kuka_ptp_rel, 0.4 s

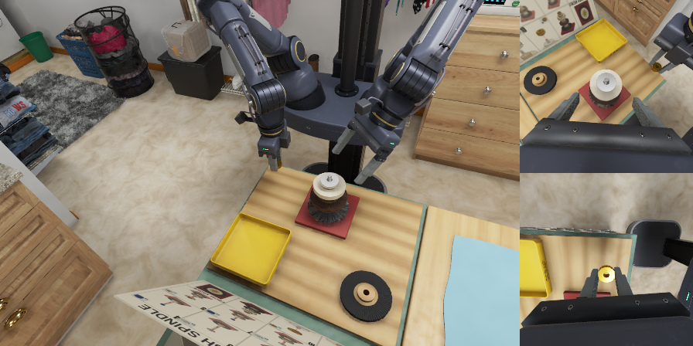R joints -1 39 30 96 -40 66 -48, 462 -70 97, 0 0 -100, -99 -12 0, 29. L joints -11 11 -6 111 9 33 130, 479 137 183, 40 -41 -82, -71 -71 0, 98. Torso joints 510. Base. Camera 1016 240 752, -56 -38 -74, -44 89 -12

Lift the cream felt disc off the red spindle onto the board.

R: PTP_REL {A1 0.72, A2 0.47, A3 -2.32, A4 2.39, A5 -0.64, A6 -3.73, A7 5.20}
R: GRIP(0.9)
L: PTP_REL {A1 -0.30, A2 0.46, A3 0.04, A4 -0.40, A5 -0.18, A6 -0.10, A7 0.48}
